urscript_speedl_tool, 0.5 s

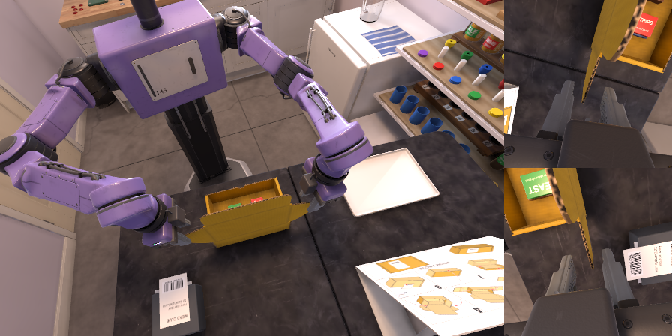R -205 545 155, 16 99 3, 20 0 -98, 34. L 106 547 231, -15 99 -6, -33 0 94, 34. Base. Camera 760, -6 85 52, 100 7 0

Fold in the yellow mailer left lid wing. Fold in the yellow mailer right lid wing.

speedl(in_tool([0.000, -0.002, 0.028, 0.00, 0.00, 0.01]), a=5) # right
rq_move(255) # right
speedl(in_tool([0.000, 0.000, 0.029, 0.00, 0.00, 0.00]), a=5) # left
rq_move(255) # left
set_base([0.000, 0.000, 0.000])
